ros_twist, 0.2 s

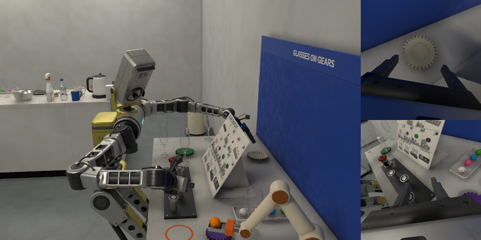R 307 -427 152, 46 73 -50, 85 -53 1, 52. L 682 139 70, 50 -41 -76, -63 -78 0, 110. Base. Camera 281 -1529 769, 1 95 -31, 100 -2 -2

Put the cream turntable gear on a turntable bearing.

right_twist: {linear: {x: 0.000, y: 0.000, z: 0.000}, angular: {x: 0.00, y: 0.00, z: 0.00}}
right_gripper: {position: 0.052}
left_twist: {linear: {x: 0.011, y: 0.018, z: -0.044}, angular: {x: 0.02, y: 0.04, z: -0.13}}
left_gripper: {position: 0.110}
cmd_vel: {linear: {x: 0.000, y: 0.000}, angular: {z: 0.00}}
